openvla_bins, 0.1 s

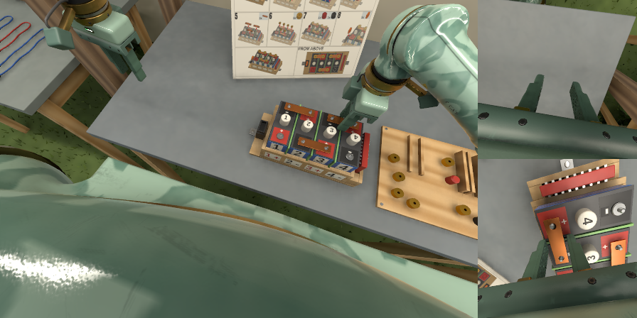R 263 -98 468, 0 38 93, -34 87 -35, 31. L -249 -204 434, 0 38 92, -89 -41 17, 42. Base. Head 19 68. Camera 497, 0 -38 -92

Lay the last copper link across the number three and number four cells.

128 128 128 128 128 128 75 128 128 128 128 128 128 98 128 128 128 128 128
